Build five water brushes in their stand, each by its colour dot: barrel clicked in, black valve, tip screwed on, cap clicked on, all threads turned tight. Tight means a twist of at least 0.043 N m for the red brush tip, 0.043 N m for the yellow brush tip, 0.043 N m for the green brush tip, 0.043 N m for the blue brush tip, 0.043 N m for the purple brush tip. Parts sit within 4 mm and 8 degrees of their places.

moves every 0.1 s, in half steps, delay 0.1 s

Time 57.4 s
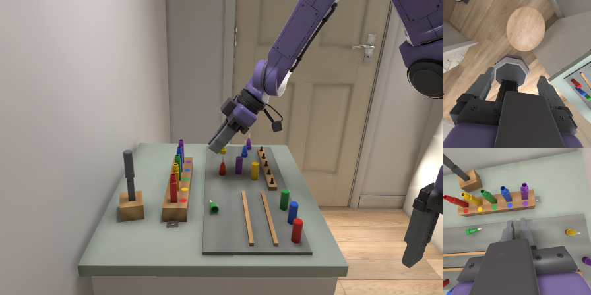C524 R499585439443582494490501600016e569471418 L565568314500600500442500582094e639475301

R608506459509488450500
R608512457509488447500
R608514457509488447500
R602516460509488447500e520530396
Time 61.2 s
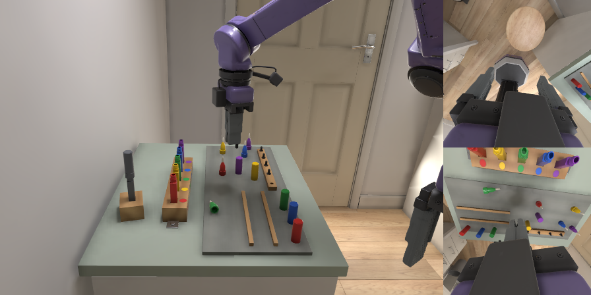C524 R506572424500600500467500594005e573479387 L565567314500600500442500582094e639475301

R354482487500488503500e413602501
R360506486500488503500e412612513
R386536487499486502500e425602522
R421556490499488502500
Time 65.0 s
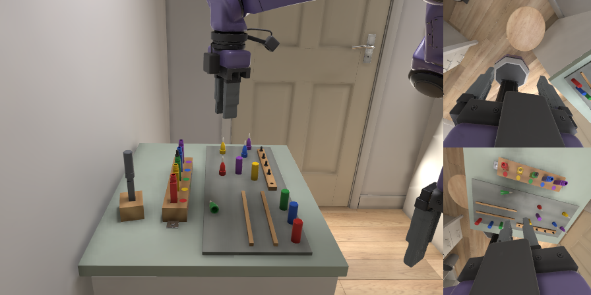C524 R505555415499600500456500590026e577486375 L565567314500600500442500582094e639475301

hold
hold
hold
R499500502499500502500
R493500503499500504500
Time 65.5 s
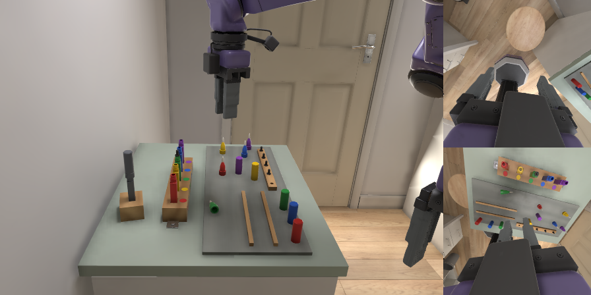C524 R504555415500600500456500590026e577486375 L565567314500600500442500582094e639475301

R485500504500498510500e502492504
R475498504498498516500e504488508
R467498505499496522500e505484511
R458496507499496526500e506484512
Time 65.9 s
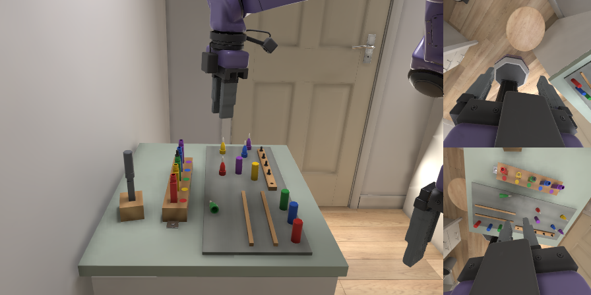C524 R502555416494600500456498590026e577485376 L565567314500600500442500582094e639475301

R451492509499496532500e508482513
R443488511500498537500e509480514
R438482514501502543500e510476517
R430474519501504547500e512474518
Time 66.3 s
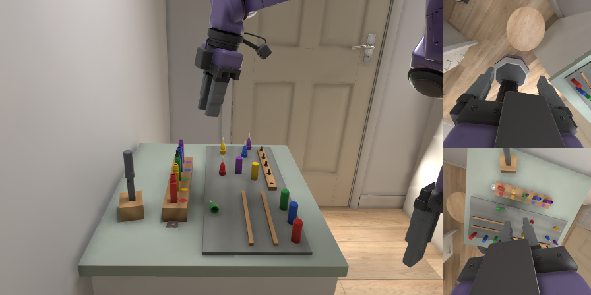C524 R494554417477597499455490589026e578482378 L565567314500600500442500582094e639475301

R426466524503508551500e514472522
R426458531502512556500e514470525
R428448539505520558500e519468526
R433440548504526560500e519468528
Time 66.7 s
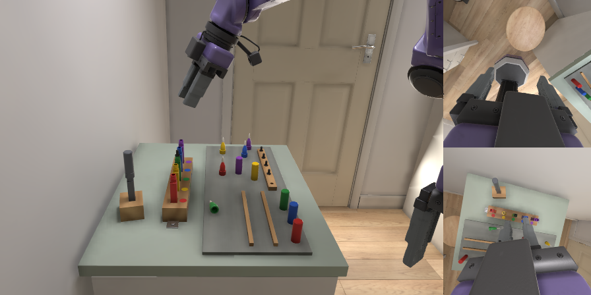C524 R482549421451587502464478590026e580478381 L565567314500600500442500582094e639475301

R441432558507534559500e521468530
R454428571507540559500e521468532
R470426582509548556500e523466534
R490428593507554552500e523466536
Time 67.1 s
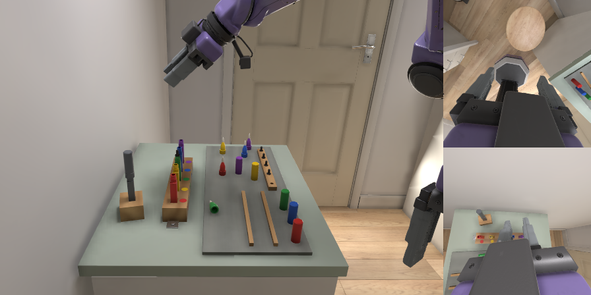C524 R472538431427567516490467594026e582473386 L565567314500600500442500582094e639475301

R508434599506562546500e522468541
R520446598505568541500e516472543
R528466594499572532500e502478548
R527494579493572520500
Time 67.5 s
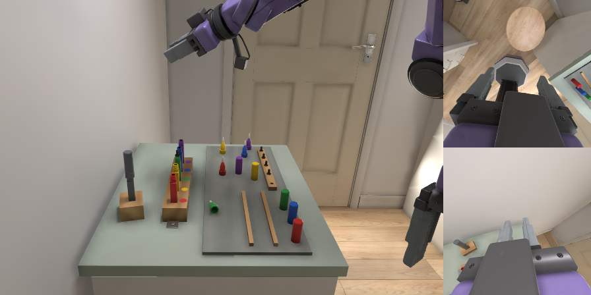C524 R473528447423546544530466589026e586468392 L565567314500600500442500582094e639475301

R527524559484570506500
R532552538476566492500
R540574516468564479500e457504553
R551588497461558469500e457508550
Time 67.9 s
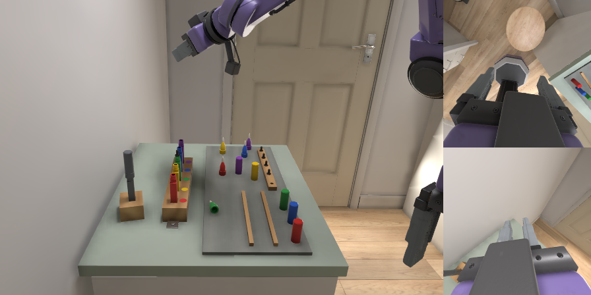C524 R478531456443548566563475573026e583466401 L565567314500600500442500582094e639475301

R559596473455552460500e458512548
R565598451449544454500e461512551
R567594427445536450500e464514550
R567582410440528447500e464514550
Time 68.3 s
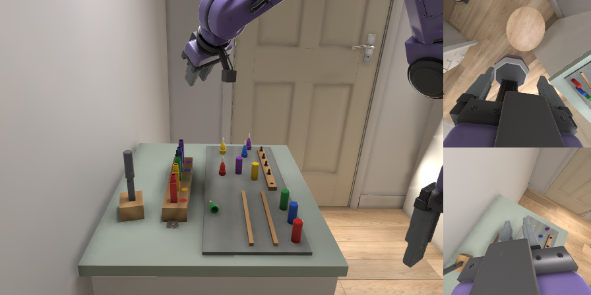C524 R486545453471570565576476560026e576467409 L565567314500600500442500582094e639475301

R565568396435520446500e468516548
R562550387434512448500e469516547
R555534382433504449500e473518545
R548516382434498455500e474518543
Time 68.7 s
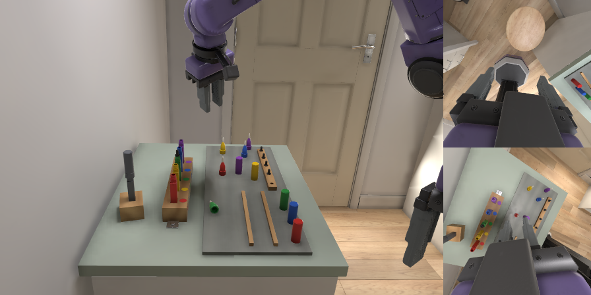C524 R497558435505594535576474559026e571470416 L565567314500600500442500582094e639475301

R541502389436494459500e476518540
R535490397437490464500e479516536
R529480408441488470500e481516533
R524474421446488476500e485514528
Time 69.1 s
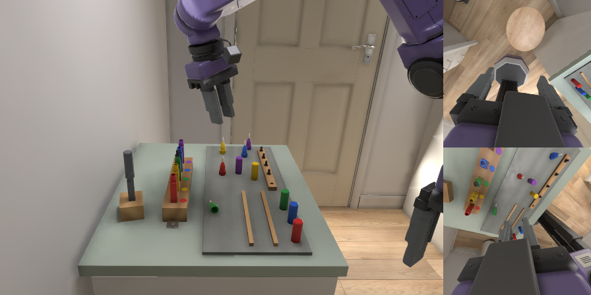C524 R504558417527596501568480570026e567472422 L565567314500600500442500582094e639475301

R518472434452488481500e487514525
R514472446459488485500e489512522
R512476457467490488500e492510519
R509480467473492493500e495508514
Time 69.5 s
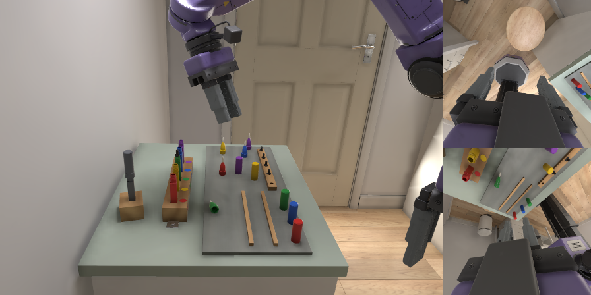C524 R507554407538590478561493579026e565474427 L565567314500600500442500582094e639475301

R505486479482494494500e496506509
R504490488
hold
hold
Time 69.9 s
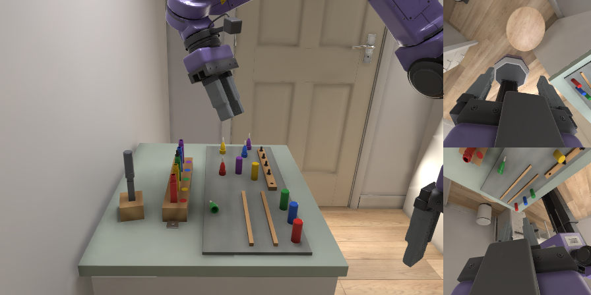C524 R508551403541586471559500581026e564475428 L565567314500600500442500582094e639475301

R500500500
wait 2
R495512496495514496500
R490524493490528490500
R485546489486538485500
R481564489486542485500
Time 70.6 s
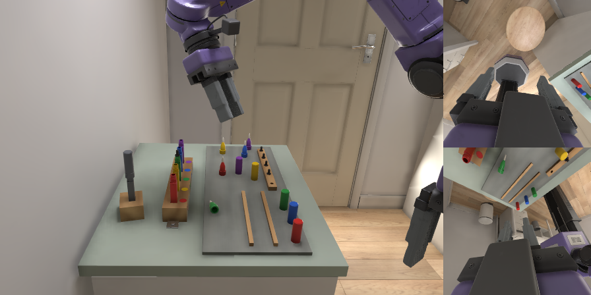C524 R507553402541585467563500578026e563476429 L565567314500600500442500582094e639475301

R481578486485542487500
R481586486484544488500
R482588484484544488500
R481590486481544489500
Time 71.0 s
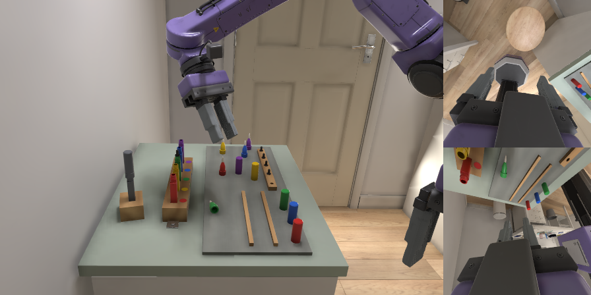C524 R504564400538578450579500561026e558482433 L565567314500600500442500582094e639475301

R482588487480542490500
R484584488480542493500
R487572491480542493500
R490558493482542494500
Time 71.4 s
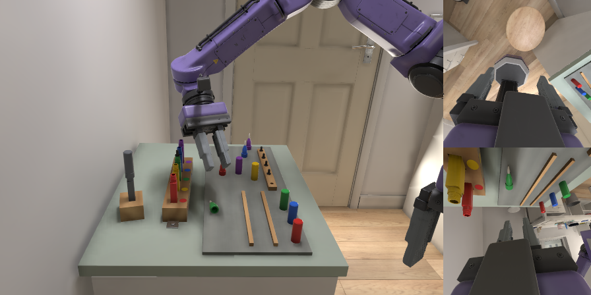C524 R501578398529570434592500540026e553491438 L565567314500600500442500582094e639475301

R494538495488530496500
R497518498494518498500
hold
hold
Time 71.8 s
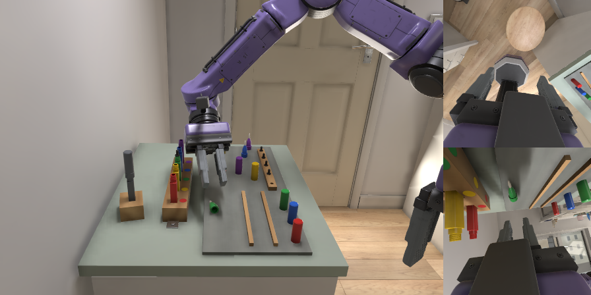C524 R500586397518564425597500523026e552495442 L565567314500600500442500582094e639475301

hold
hold
R502528501500498500500
R502554501500496500500
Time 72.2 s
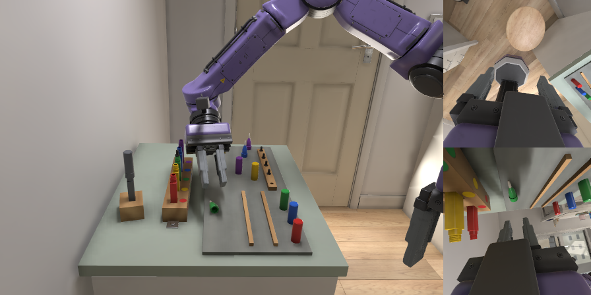C524 R500586397516563424598500521026e552495443 L565567314500600500442500582094e639475301

R502572501e474548491
R500568500e477544491
R500552500e483534493
R503536500e490524497
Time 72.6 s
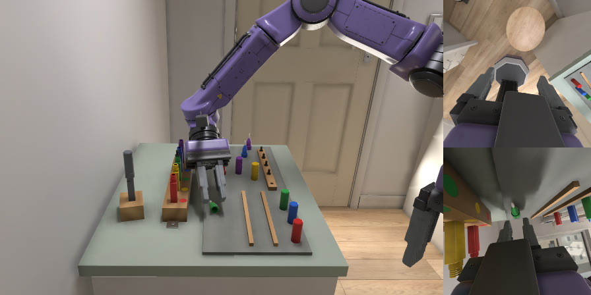C524 R500597397518563425597500523026e549501442 L565567314500600500442500582094e639475301

Re494514498
R500508500
hold
R500500500500500500474
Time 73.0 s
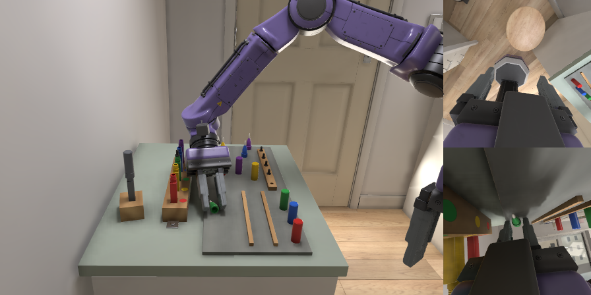C524 R500600397518563425597500523026e548504441 L565567314500600500442500582094e639475301

hold
hold
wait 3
R500472500
R500448500502496501500
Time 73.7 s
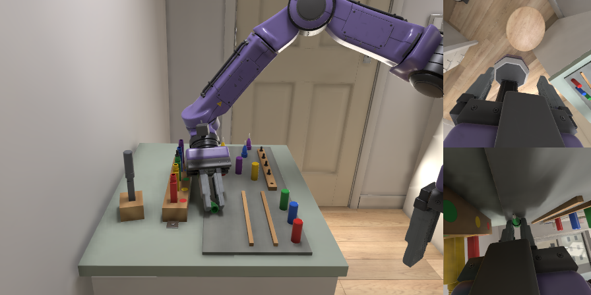C524 R500600397518563425597500523017e548504441 L565567314500600500442500582094e639475301

R498438499509484504500
R499450502518470506500
R496464505524462508500
R491470509526458509500
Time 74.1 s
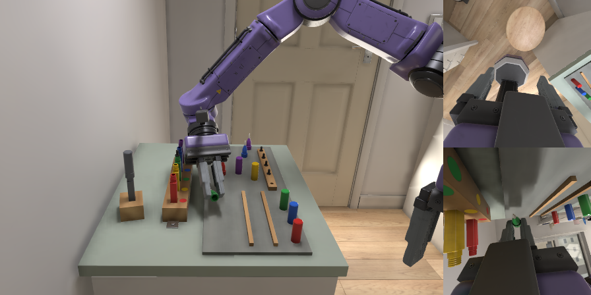C524 R500593397520565427596501527017e549499440 L565567314500600500442500582094e639475301

R489472512525456513500
R487472515524456515500
R488474516523456516500
R486476517523456516500
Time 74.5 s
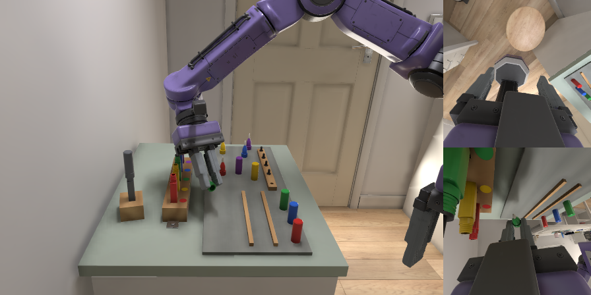C524 R498588399532577445586501551017e549496432 L565567314500600500442500582094e639475301

R484478518522456518500
R482480519520456520500
R483480520519458521500
R482482522518458523500
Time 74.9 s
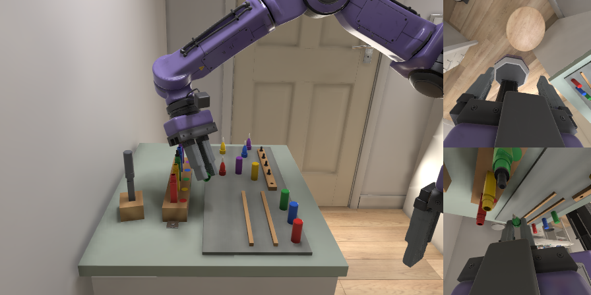C524 R496584402536585461573501569017e549495426 L565567314500600500442500582094e639475301

R482482522518458523500
R482484522517456524500
R482484522514456525500
R481484523511456525500
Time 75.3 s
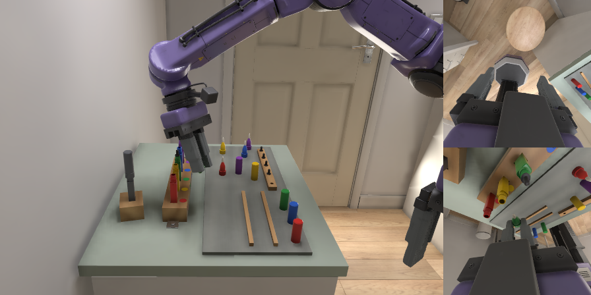C524 R493581406531593481551501586017e551491421 L565567314500600500442500582094e639475301

R481484523511456525500
R480486525510456527500e520470482
R481488523507458527500
R481488523505458528500
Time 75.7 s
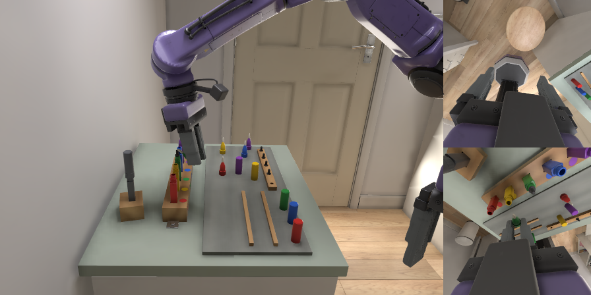C524 R490579409520598493529501596017e553487419 L565567314500600500442500582094e639475301

R481490523505458528500
R480490525503458530500
R478492524502470536500
R478490524501484543500
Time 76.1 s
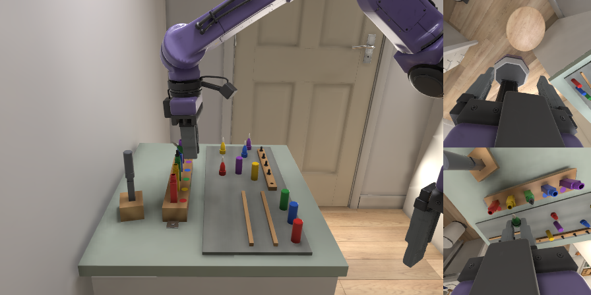C524 R487577413507600499508501600017e557482419 L565567314500600500442500582094e639475301

R481492523499494549500
R481492523500498552500
R482494522499500553500
R482496522499500553500
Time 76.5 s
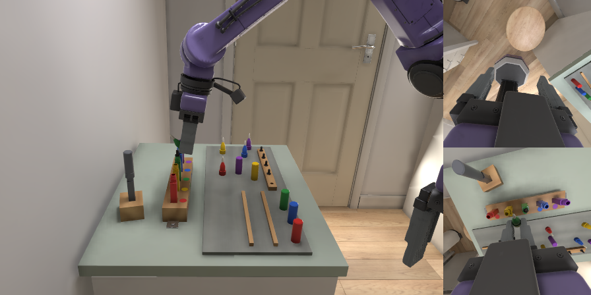C524 R483576417484599499497500600017e564475421 L565567314500600500442500582094e639475301

R484500518497500552500
R484500518497500552500
R487502515497502552500
R488504513499502553500
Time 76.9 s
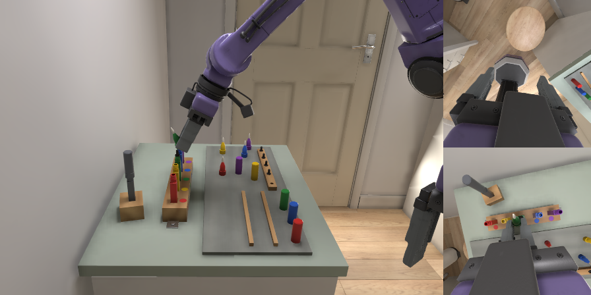C524 R480576420453588498497500600017e569471423 L565567314500600500442500582094e639475301

R490508510499502553500
R494510508498500550500
R498508503499500536500
R499502502
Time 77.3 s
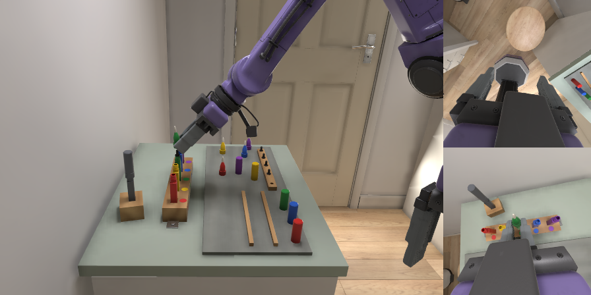C524 R479577422430571498497500600017e568471425 L565567314500600500442500582094e639475301

hold
hold
hold
hold
